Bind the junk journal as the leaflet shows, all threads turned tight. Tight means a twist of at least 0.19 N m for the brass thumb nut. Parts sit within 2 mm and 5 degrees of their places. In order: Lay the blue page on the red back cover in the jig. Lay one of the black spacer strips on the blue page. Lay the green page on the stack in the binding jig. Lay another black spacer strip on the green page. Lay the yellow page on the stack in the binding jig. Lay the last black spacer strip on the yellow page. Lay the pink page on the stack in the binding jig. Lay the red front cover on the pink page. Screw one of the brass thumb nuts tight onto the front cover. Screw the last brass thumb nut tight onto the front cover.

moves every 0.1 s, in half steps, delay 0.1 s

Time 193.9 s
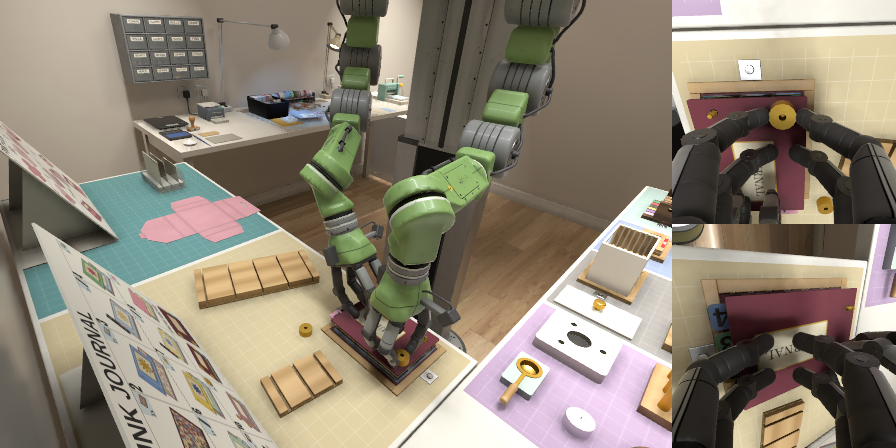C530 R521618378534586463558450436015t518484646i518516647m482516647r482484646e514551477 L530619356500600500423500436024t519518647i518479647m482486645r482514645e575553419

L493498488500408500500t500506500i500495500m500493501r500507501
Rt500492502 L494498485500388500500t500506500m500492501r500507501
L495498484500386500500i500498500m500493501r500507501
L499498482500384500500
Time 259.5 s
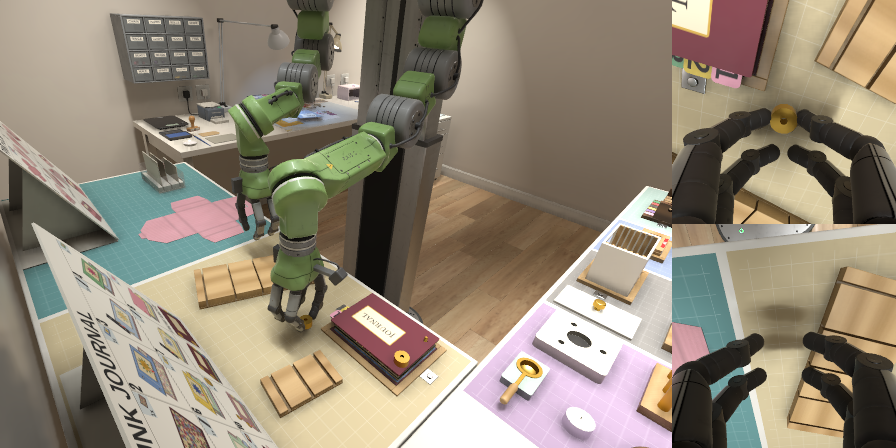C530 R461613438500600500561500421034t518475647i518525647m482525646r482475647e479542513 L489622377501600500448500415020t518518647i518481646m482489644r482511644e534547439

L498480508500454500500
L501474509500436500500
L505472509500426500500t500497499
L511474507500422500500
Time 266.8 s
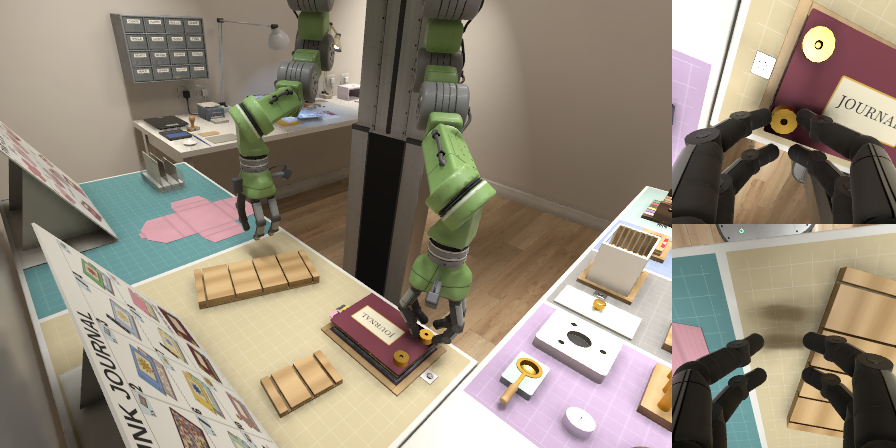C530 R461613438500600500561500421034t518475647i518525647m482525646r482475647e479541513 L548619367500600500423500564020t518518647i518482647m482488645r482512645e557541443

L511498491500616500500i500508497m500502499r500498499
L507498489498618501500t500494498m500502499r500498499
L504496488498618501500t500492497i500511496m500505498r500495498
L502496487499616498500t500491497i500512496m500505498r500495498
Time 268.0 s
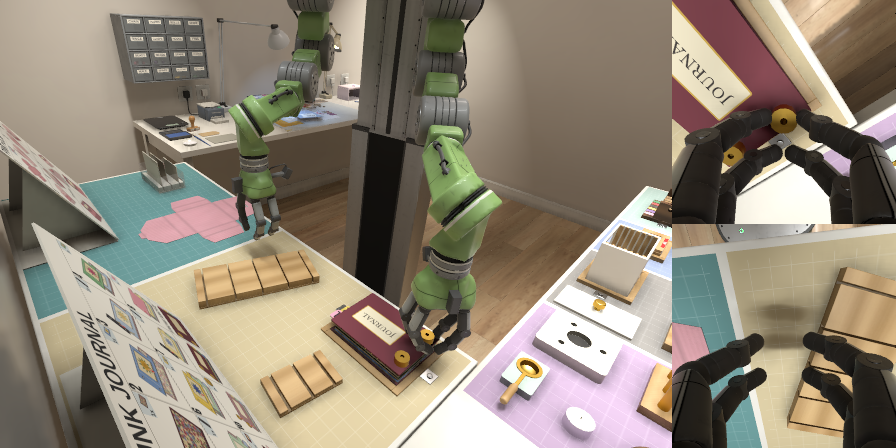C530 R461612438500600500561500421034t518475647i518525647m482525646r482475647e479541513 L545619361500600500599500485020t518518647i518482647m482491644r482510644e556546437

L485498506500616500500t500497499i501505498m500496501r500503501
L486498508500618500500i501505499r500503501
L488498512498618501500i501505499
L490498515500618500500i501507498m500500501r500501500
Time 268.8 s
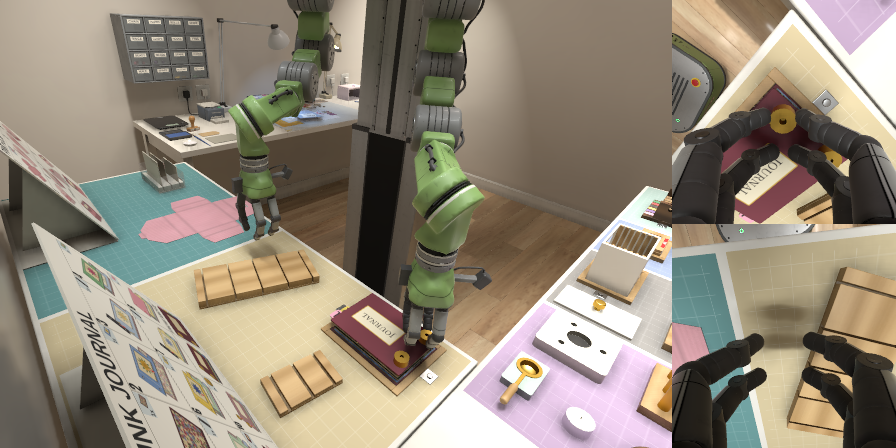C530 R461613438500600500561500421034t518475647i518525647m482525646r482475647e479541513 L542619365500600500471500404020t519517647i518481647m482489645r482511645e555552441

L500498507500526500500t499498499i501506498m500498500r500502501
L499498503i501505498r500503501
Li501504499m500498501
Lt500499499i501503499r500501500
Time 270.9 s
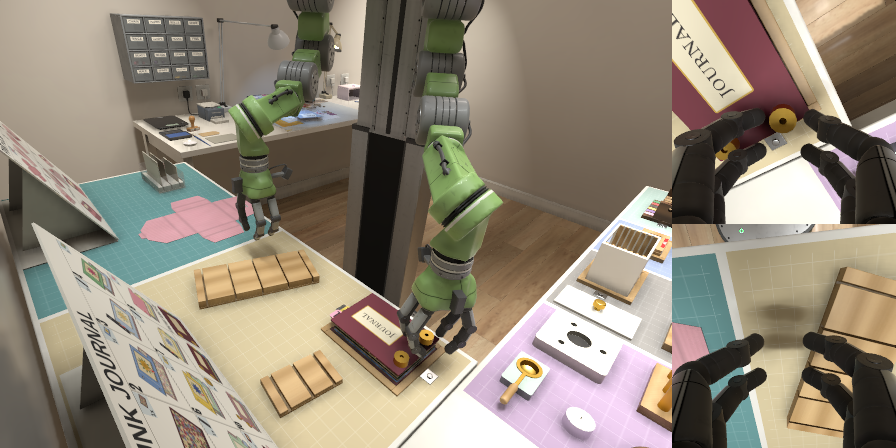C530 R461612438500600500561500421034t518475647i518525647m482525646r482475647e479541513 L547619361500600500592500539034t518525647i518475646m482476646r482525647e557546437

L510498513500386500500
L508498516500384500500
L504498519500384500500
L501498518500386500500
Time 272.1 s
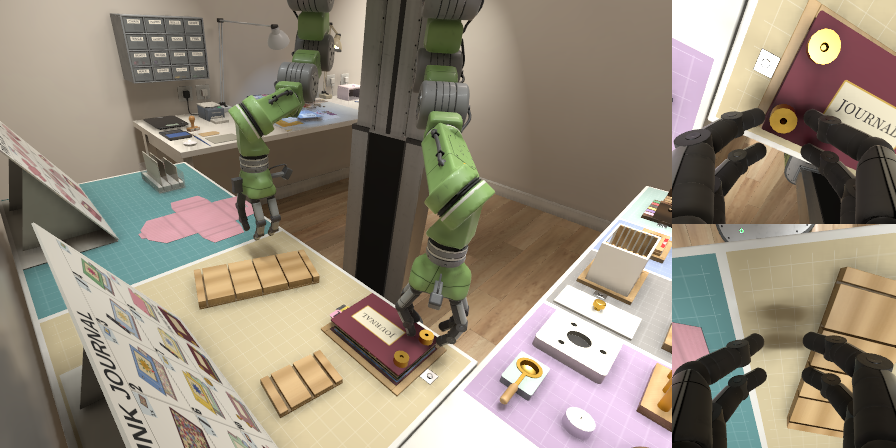C530 R461613438500600500561500421034t518475647i518525647m482525646r482475647e479542513 L546619368500600500402500518034t518525647i518475646m482476646r482525647e557538443

L485498498500392500500t500494500r500495500e493492492
L490498499500430500500t500495500i500504500m500505500r500494500
L497496499500470500500i500504500m500505500r500495500
L501498502500494500500i500504500
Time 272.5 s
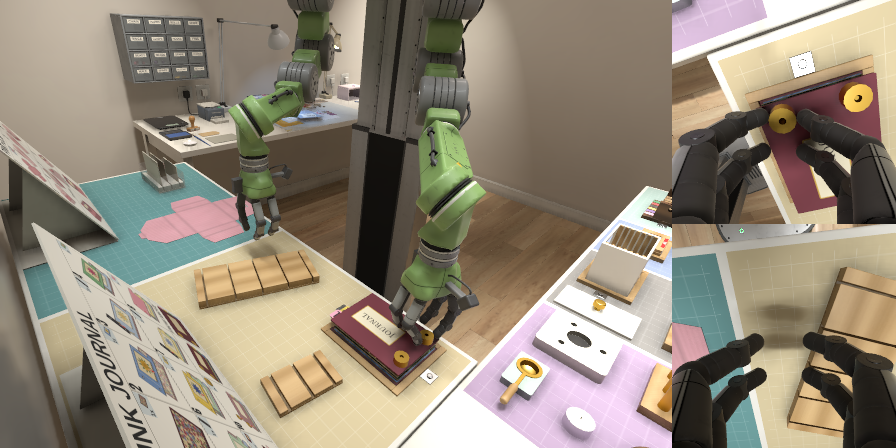C530 R461613438500600500561500421034t518475647i518525647m482525646r482475647e479542513 L543619368500600500410500456023t518518647i518479646m482481646r482518647e556537441

L502498503498512501500t500496499i500503499m500503499r500496499
L506498506498554501500t500491497i500510497m500509497r500490496
L511498507500594500500t500487495i500516494m500514494r500485494
L515498505499614498500t500490496i500513495m500509496r500491496
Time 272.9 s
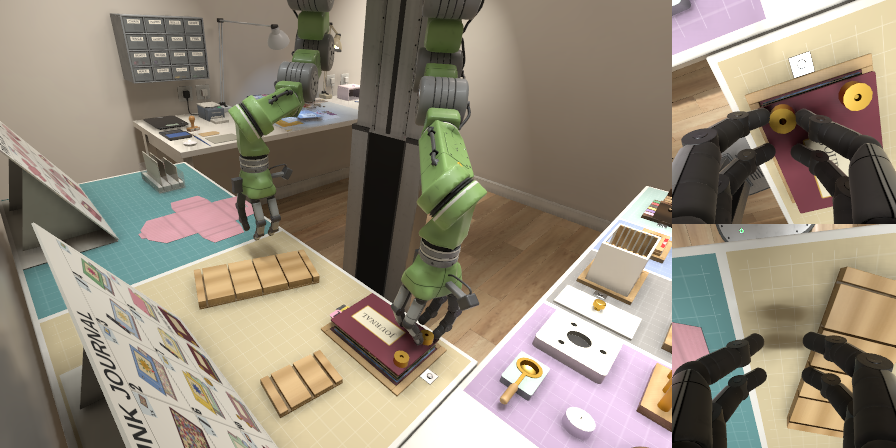C530 R461613438500600500561500421034t518475647i518525647m482525646r482475647e479542513 L544619368499600500402499480020t518516647i518480646m482488645r482510644e556538442

L517498501499618498500t500493497i500510497m500501500r500499500
L515498498500620500500t500495498i500506498m500496501r500504501
L515498494500620500500t500496499i500504499m500495502r500505502
L514498492500618500500t500497499i500502499m500494502r500506502
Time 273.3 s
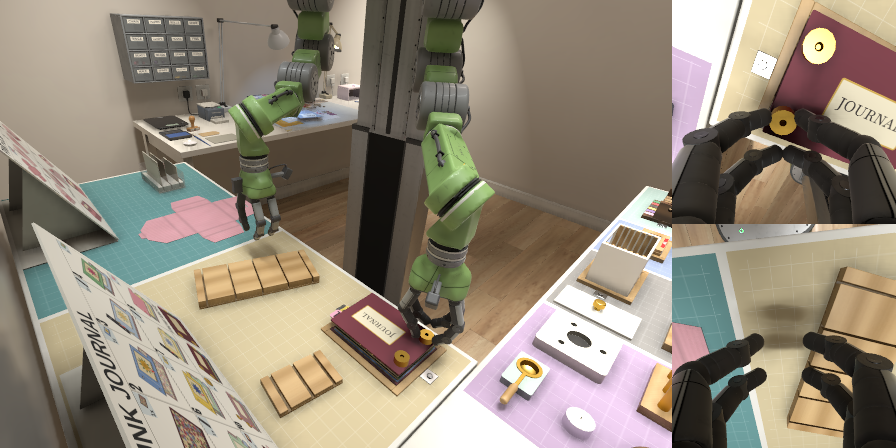C530 R461613438500600500561500421034t518475647i518525647m482525646r482475647e479542513 L547619367500600500422500562019t519516647i518481646m482491644r482508644e557541442

L510498489500618500500
L507498489500618500500
L503498486498620501500t499496498i500504499m500501500r500499500
L501498486497618499500t499494497i500506498m500504498r500496498
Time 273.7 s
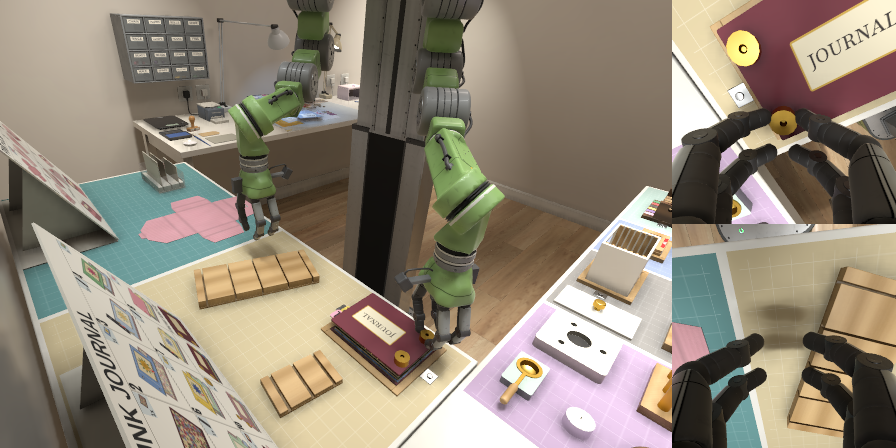C530 R461613438500600500561500421034t518475647i518525647m482525646r482475647e479542513 L549619365500600500498500600019t519516647i518481646m482486645r482513645e558543440

L496496486499618498500t499493497i500508498m500505498r500495498
L495496487499620498500t500491497i500509497m500506498r500494498
L490498487500620500500t500489496i501512496m500507497r500493497
L489498490500618500500t500490496m500505498r500495498
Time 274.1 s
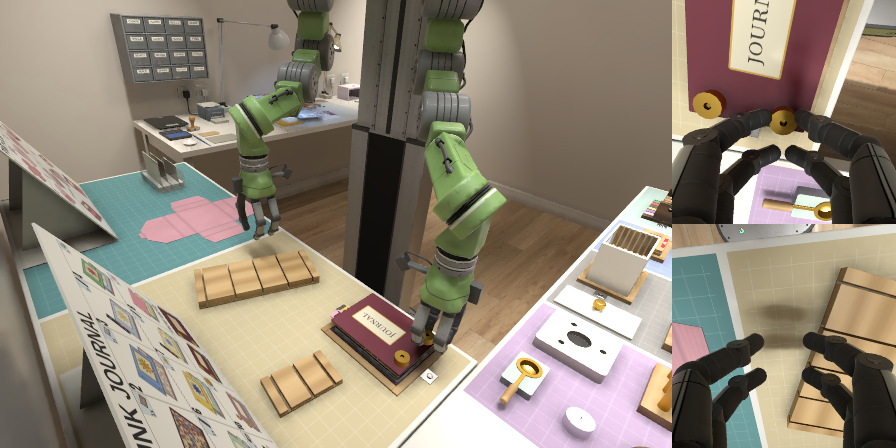C530 R461613438500600500561500421034t518475647i518525647m482525646r482475647e479542513 L548619362500600500576500565018t519516646i518482646m482492643r482507643e557545437

L486496492498618501500t499491497i501510497m500502500r500498500
L484496496498618501500t499493497i501509497m500499500r500501500
L483496499498618501500t499494498i501508498m500499501
L482496501498618501500t500495498i501506498m500497501r500503501
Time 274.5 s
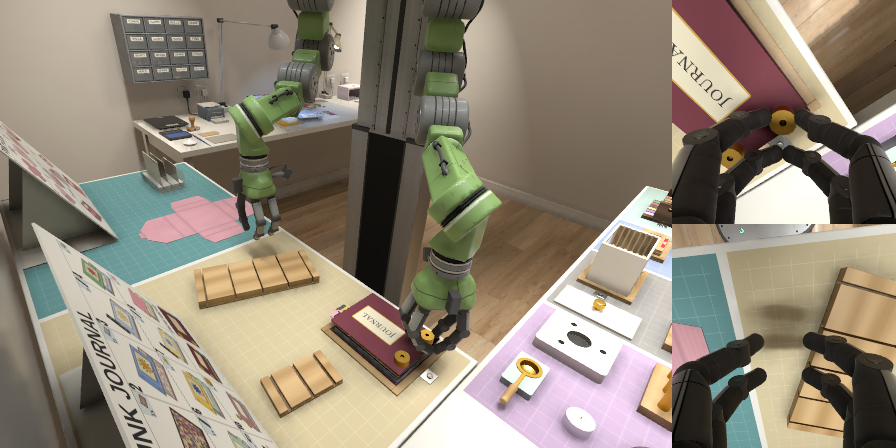C530 R461612438500600500561500421034t518475647i518525647m482525646r482475647e479542513 L545619361500600500599500483018t519516646i518481646m482492643r482507643e556547437

L485498506500618500500i501506498
L486498511499618498500i501506498
L488498514498620501500i501507498
L490498515498620501500i501508498m500501500r500499500
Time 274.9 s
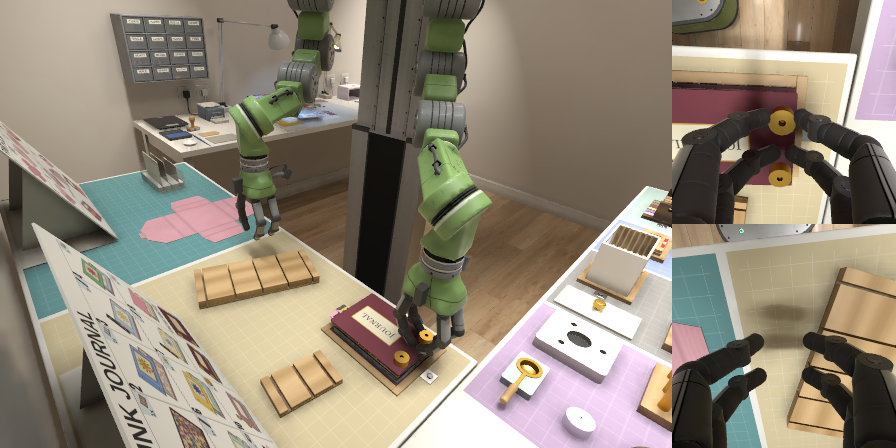C530 R461613438500600500561500421034t518475647i518525647m482525646r482475647e479542513 L543619362500600500550500413019t519516646i518481646m482490644r482509644e555549439

L494498517500618500500t499494498i501509497m500502499r500498499
L497498518500618500500t499493498i501510497m500503499r500497499
L500498516500610500500i501509497
L500498512500570500500i501509498m500501500r500499500
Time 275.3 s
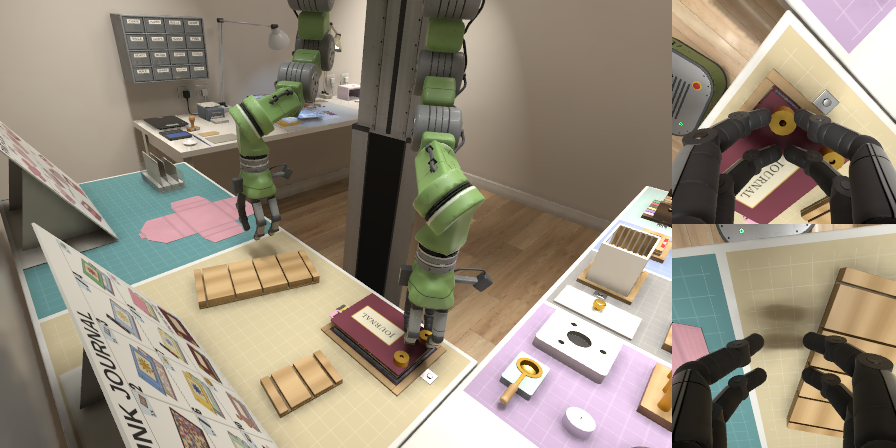C530 R461613438500600500561500421034t518475647i518525647m482525646r482475647e479542513 L542619365500600500466500406018t519515646i518481646m482492643r482507643e556552442

L500498507t500494498i501507498m500499501r500501501
L499498505500504500500t500496499i501505499m500496502r500504502
Lt500497499i501504499m500496502
Lt500498499i501503499m500497501
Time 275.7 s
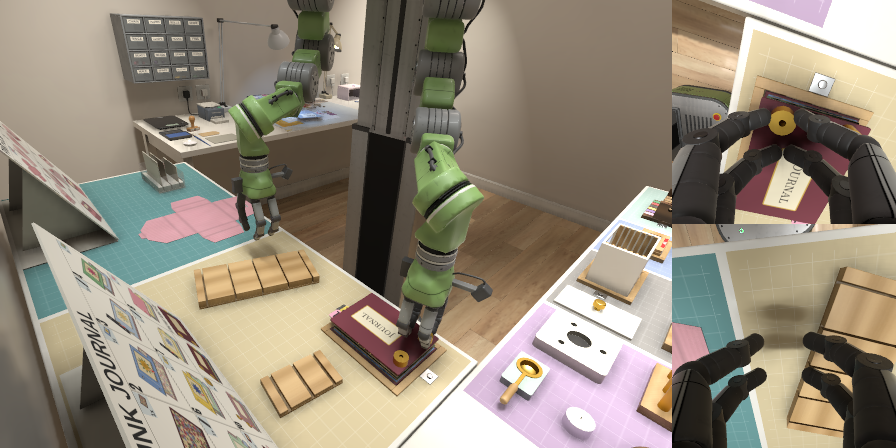C530 R461613438500600500561500421034t518475647i518525647m482525646r482475647e479542513 L542619366500600500447500415019t519516647i518481646m482490645r482509645e556553442

L499498503500502500500t500499500i500501500m500501500r500499500
L500498504500506500500t500500499i500499500m500502499r500498499
L499498503500502500500t500501500i500499500m500501499r500499499
L498498501500488500500t500502500i500498500m500499499r500501499
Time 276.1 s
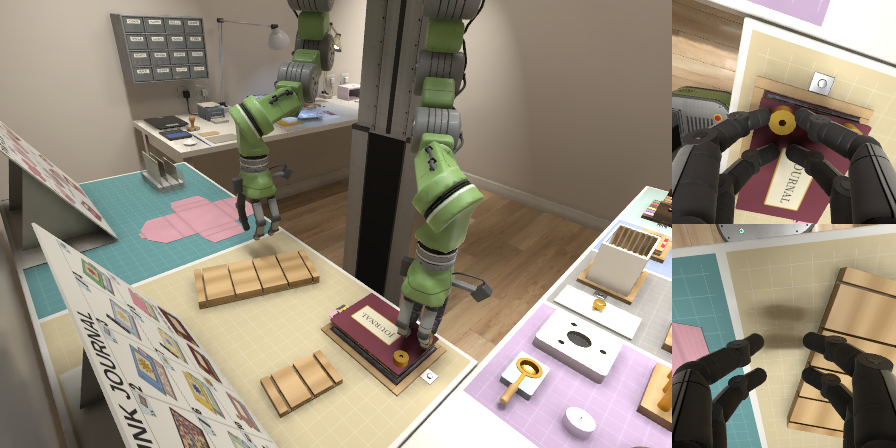C530 R461613438500600500561500421034t518475647i518525647m482525646r482475647e479542513 L542619366500600500445500417021t519517647i518480647m482489645r482509645e556553442

Re499498498 L498498497498446501500t500502500i500497500m500498500r500503500e499504494
L497498490498406501500t500505500i500495500m500492501r500508501
L499498487500386500500t500507500i500494500m500489502r500512502
L501496486500382500500i500497500m500490502r500511502
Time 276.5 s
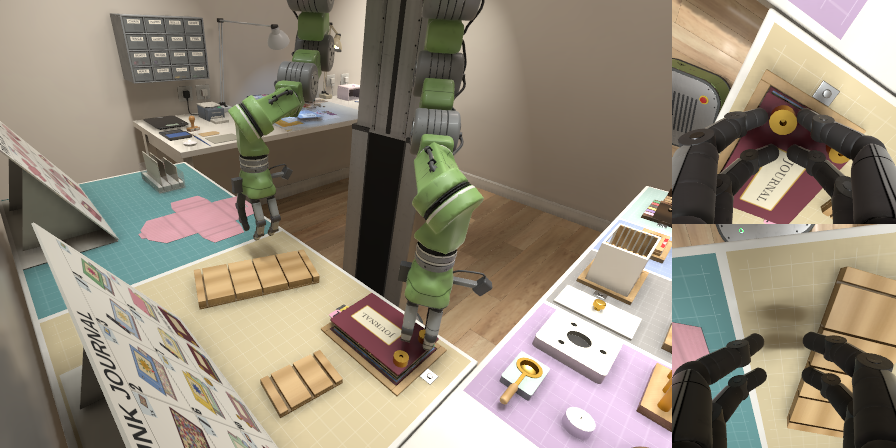C530 R461613438500600500561500421034t518475647i518525647m482525646r482475647e479542513 L542619364500600500490500401029t519521647i518476647m482485645r482514645e555552440

L504498488500382500500i500500499m500493501r500508501
L510498489500380500500i500502500r500505501
L512496493500382500500i500501500m500497500
L513496495500382500500
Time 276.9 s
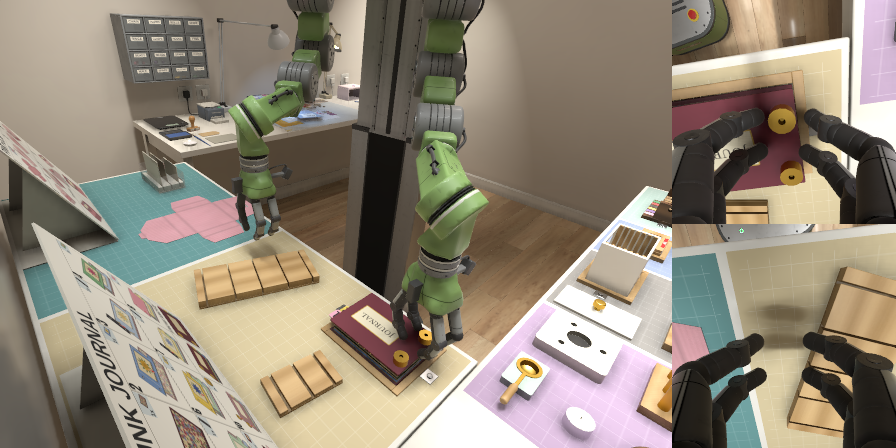C530 R461613438500600500561500421034t518475647i518525647m482525646r482475647e479542513 L543619361500600500570500429034t519525647i518475646m482476646r482524646e556548437

L515498498500380500500
L514498501500380500500
L515498505500382500500
L516498507500382500500
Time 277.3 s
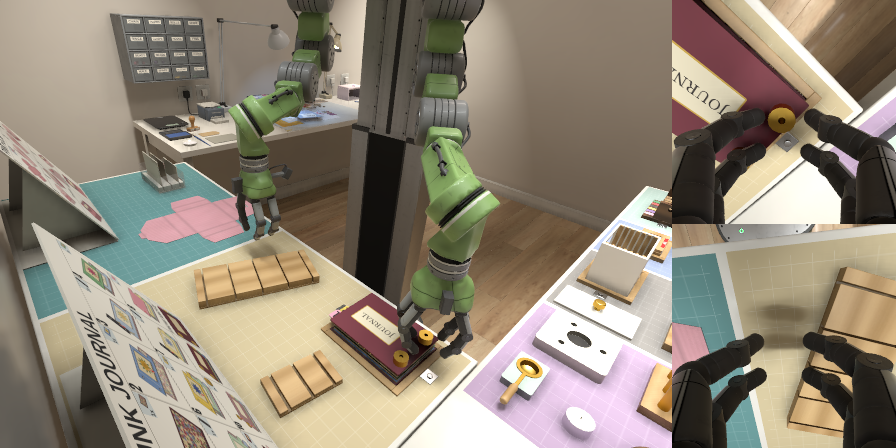C530 R461613438500600500561500421034t518475647i518525647m482525646r482475647e479542513 L546619360500600500600500509034t519525647i518475646m482475646r482524647e557546437

Re499498498 L513498511500382500500e504498507
L510498513500384500500
L508498514500382500500
L506500518500382500500
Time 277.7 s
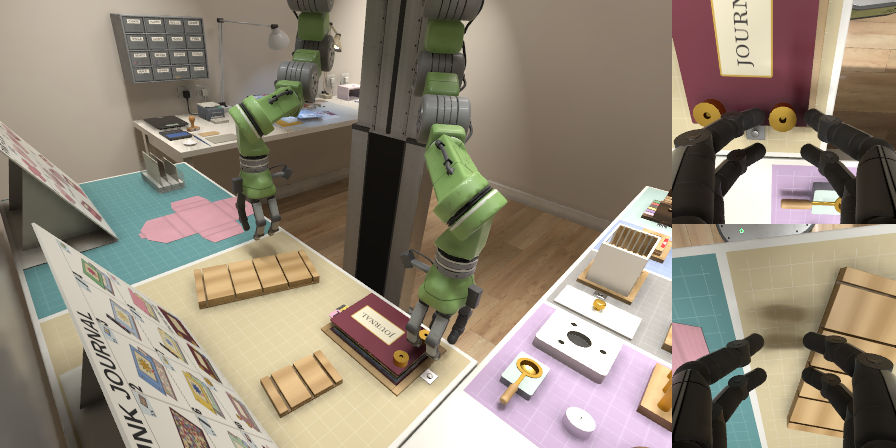C530 R461613438500600500561500421034t518475647i518525647m482525646r482475647e479541513 L549619362500600500557500582034t519525647i518475646m482475646r482524647e558545439

L502498520500382500500
L500498519500382500500
L494498517500382500500
L491498517500382500500
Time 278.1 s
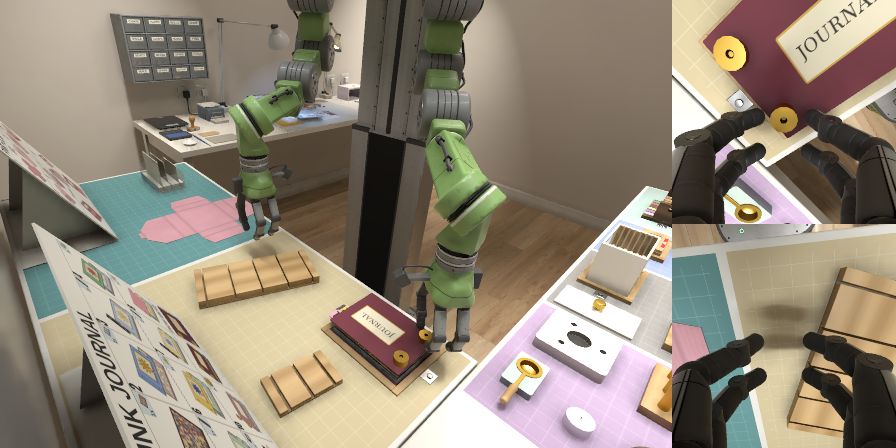C530 R461613438500600500561500421034t518475647i518525647m482525646r482475647e479541513 L549619366500600500473500596034t519525647i518475646m482475646r482524647e558542442

L489498513500382500500
L488498512500382500500e496492505
L486498508500382500500e496492500
Re500506500 L484498505500382500500t499497500i500502500m500502500r500497500e495488499
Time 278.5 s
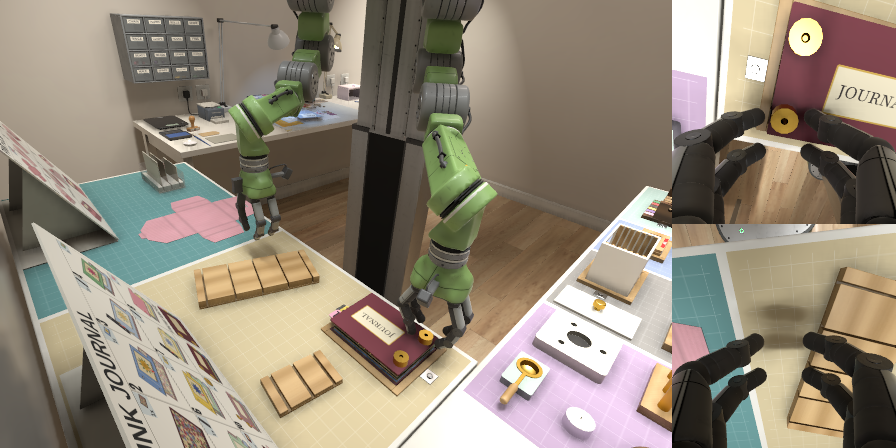C530 R461613438500600500561500421034t518475647i518525647m482525646r482475647e479541513 L546619368500600500405500530034t519525647i518475646m482475646r482524647e557540443

L485498502500382500500t499495500i500504500m500508500r500495500e494488494
L486498499500388500500t500495500i500504500m500504500r500495500
L490496499500428500500t500495500i500504500m500504500r500495500
L496498500500470500500t500495500i500504500m500504500r500495500
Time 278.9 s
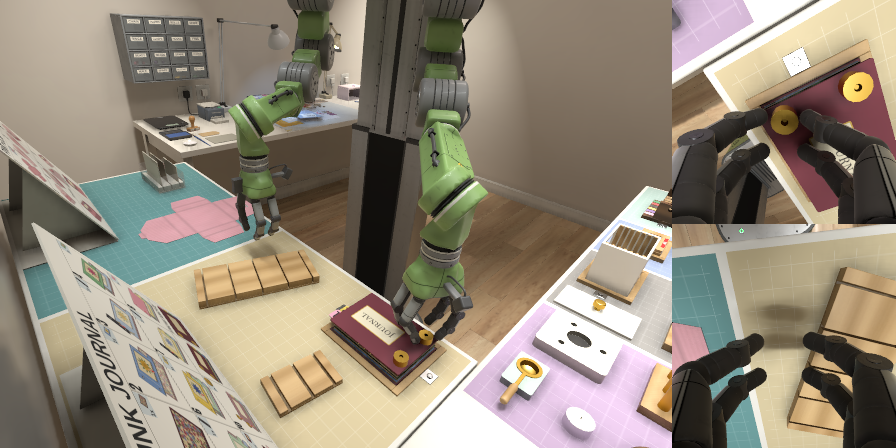C530 R461613438500600500561500421034t518475647i518525647m482525646r482475647e479542513 L544619368500600500408500461026t518520647i518478646m482480646r482520647e556537442

L499498503498494501500i500504500r500497500
L502498503500512500500t500498499r500497499
L506498506500550500500t500494497i500508497m500507497r500492497
L511498507500588500500t500493497i500509497m500507497r500491497
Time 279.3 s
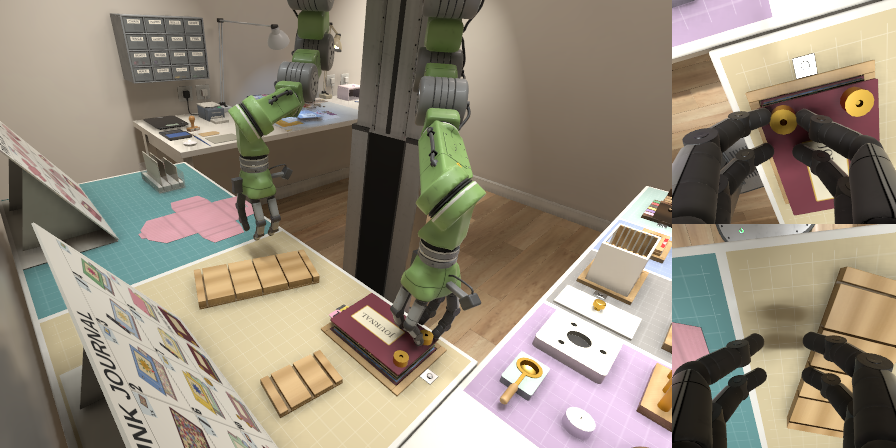C530 R461613438500600500561500421034t518475647i518525647m482525646r482475647e479542513 L544619368500600500407500462021t518517647i518481647m482484646r482516646e556538442

L515498505500606500500i500510496m500506497r500493497
L515498502500610500500t500491497i500512496m500506498r500494498
L513498499498610501500i500513495m500505498r500495497
L512498497500610500500t500489496i500514495m500505498r500495498
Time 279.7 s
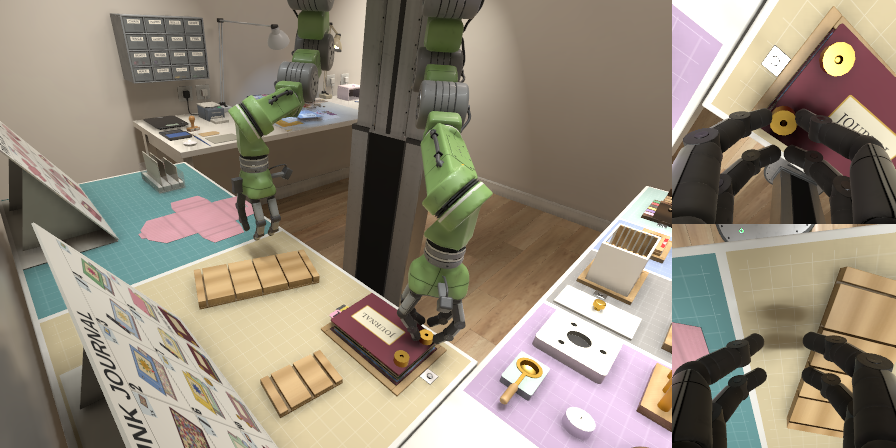C530 R461613438500600500561500421034t518475647i518525647m482525646r482475647e479542513 L547619368500600500407500538018t519516646i518482646m482492643r482506643e557540443

L513498495499610498500t500490496
L511498491500610500500t500491496i500512495m500502499r500498499
L508498490500610500500t500492497i500511496m500501500r500499500
L504498488498610501500i500510496
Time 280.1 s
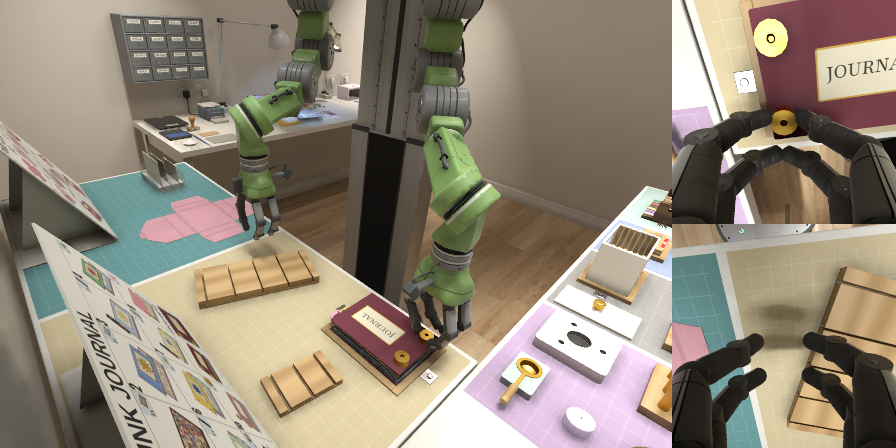C530 R461613438500600500561500421034t518475647i518525647m482525646r482475647e479542513 L549619366500600501464499593018t519517646i518482646m482492642r482506642e558542441

L503498489498610501500i500510497
L500496488499610498500t499492497m500501500r500499500
L497498488499610498500
L493498488500610500500
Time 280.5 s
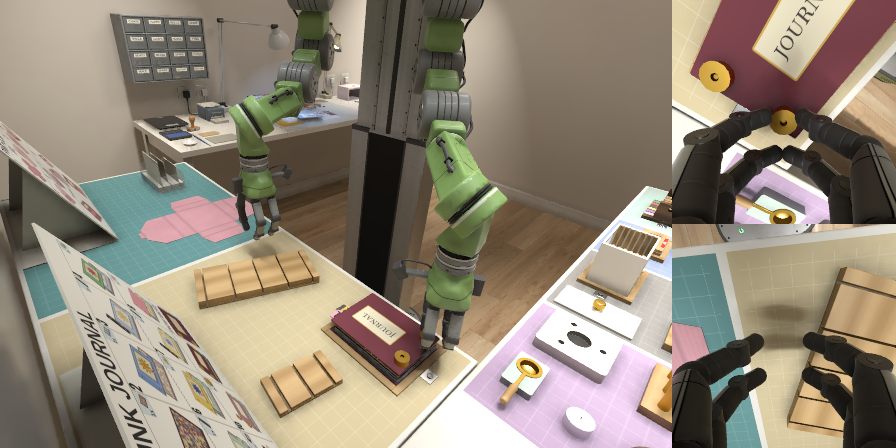C530 R461613438500600500561500421034t518475647i518525647m482525646r482475647e479542513 L549619363500600500543500590019t519516646i518482646m482492643r482506643e557544439

L491498489500610500500
L490498492498610501500t500493498i501509497m500499500r500501500
L487498494498610501500i501509497
L485498495500610500500t500494498i501509497
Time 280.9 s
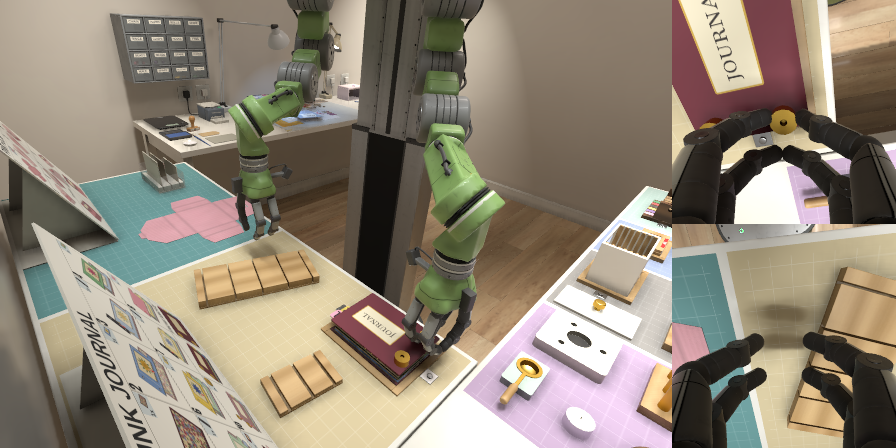C530 R461613438500600500561500421034t518475647i518525647m482525646r482475647e479542513 L547619361500600500595500530019t519516646i518482646m482491643r482507643e557546437

L485498498500610500500i501509497
L485498502498610501500i501508497m500499500r500501500
L484498505498610501500i501508497
L486498508498610501500i501509497
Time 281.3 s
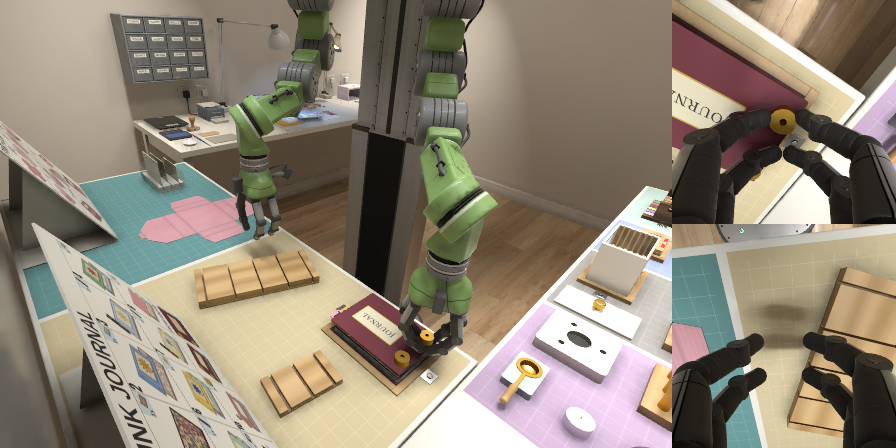C530 R461613438500600500561500421034t518475647i518525647m482525646r482475647e479542513 L544619361500600500587500451019t519516646i518481646m482491643r482507643e556547437

L487498510498610501500t499493498i501511497m500501500r500499500
L489498513500610500500t499493497i501513496m500503499r500497499
L493498516500610500500i501513496
L496498516498610501500i501511496r500499499
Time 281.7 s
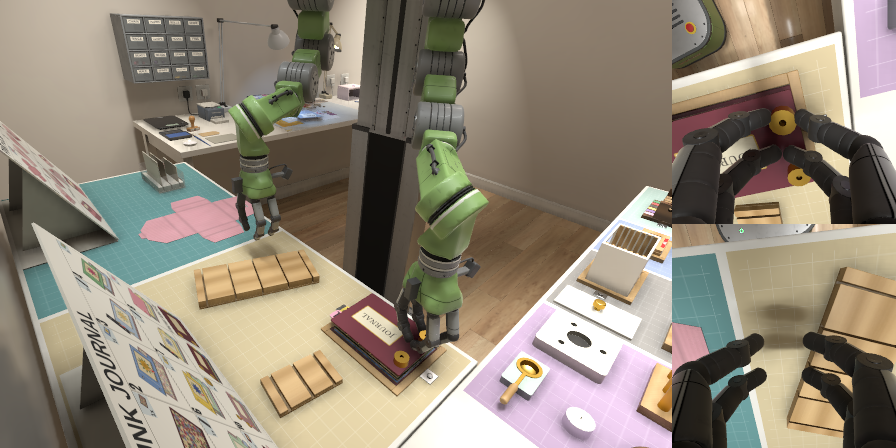C530 R461613438500600500561500421034t518475647i518525647m482525646r482475647e479542513 L542619363500600501524500403018t518516646i518481646m482492643r482506643e555550439

L499498517498610501500t500494498i501510496m500500501
L500498516500604500500i501510496
Re499498498 L500498512500566500500t500493497i501511496m500501499r500499500e501516506
L499498505500524500500
